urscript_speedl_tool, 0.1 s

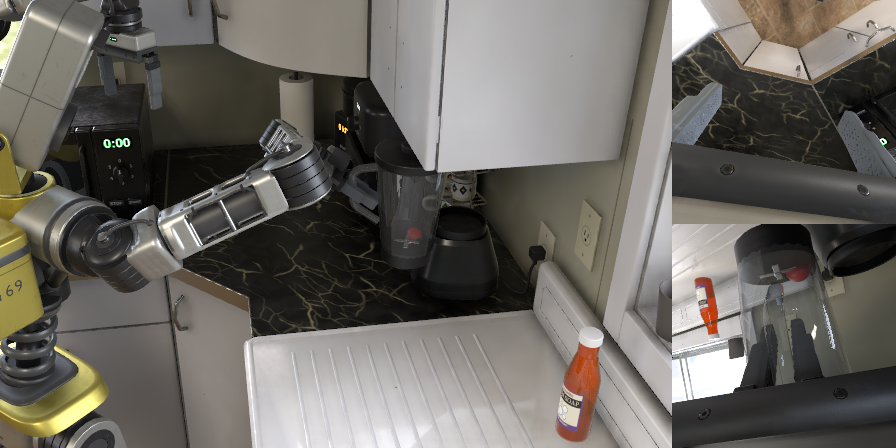R 67 691 1315, 83 53 -16, 20 -1 98, 15. L -366 486 1330, 0 100 0, -81 0 59, 110. Camera 948, 0 49 87, 100 0 0

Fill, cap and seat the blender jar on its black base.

speedl(in_tool([-0.003, 0.003, -0.004, -0.06, -0.01, -0.04]), a=5) # right
rq_move(255) # right
speedl(in_tool([0.000, 0.000, 0.000, 0.00, 0.00, 0.00]), a=5) # left
rq_move(0) # left
